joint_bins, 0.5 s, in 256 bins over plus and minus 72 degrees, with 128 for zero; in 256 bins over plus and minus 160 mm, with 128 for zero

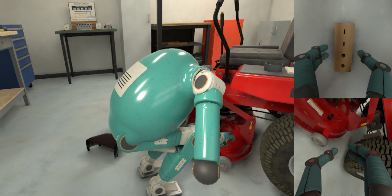R joints 14 40 -31 137 -24 -41 65, 400 -123 287, 74 36 -57, 64 -15 75, 25, tips 0 -22 145, 12 20 146, -12 20 146. L joints -7 36 3 85 59 -44 -56, 61 449 38, -11 -18 -98, -84 54 0, 74, tips 0 46 146, 12 -45 146, -12 -45 147. Torso joints 4. Base. Camera -311 -875 947, 27 89 -37, 95 -30 -3

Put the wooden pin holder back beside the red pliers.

128 128 128 128 128 128 128 50 128 128 128 128 128 128 128 128 128 132 126 126 121 129 130 125 150 128 128 128 128 128 128 128 128 128 128 128 128 128
